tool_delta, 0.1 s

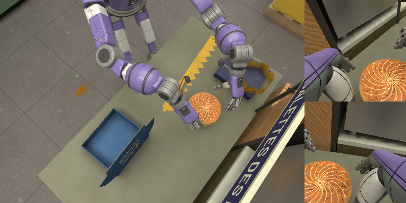R 176 896 246, 27 95 18, 52 1 -86, 96, tips 15 -9 124, 21 104 125, 4 104 125, -13 104 122. L 318 896 321, -30 95 -12, -40 -1 92, 96, tips 15 9 124, 21 -102 126, 4 -104 125, -12 -104 122. Base. Camera 1018, 0 95 32, 100 0 0

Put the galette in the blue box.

R492501520t500499501i500500500m500500500 L494499521500500500500t500500500i500498499r500500500
